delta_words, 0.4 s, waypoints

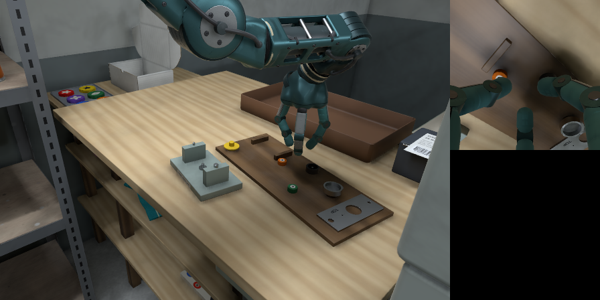R 169 342 658, 3 100 -2, 70 -4 -72, 32, tips 0 -25 152, 21 12 152, -21 12 152. Base. Camera 407, 1 48 88, 100 -2 0

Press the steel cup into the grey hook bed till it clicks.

R right 42 down 1 near 99 tipaway 2 cw 25 tipleft 1 open 1t500500500i500500500m500500500 B500500500
